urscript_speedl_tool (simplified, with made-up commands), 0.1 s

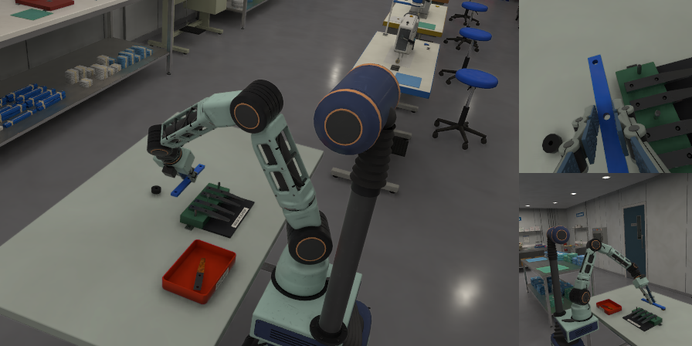R -123 861 1390, 22 74 63, 94 1 -33, 20. Base. Camera 1828, 6 51 86, 99 -12 0

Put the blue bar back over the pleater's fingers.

speedl(in_tool([-0.011, 0.184, 0.007, 0.00, 0.00, 0.00]), a=5)
rq_move(254)
set_base([0.000, 0.000, 0.00])
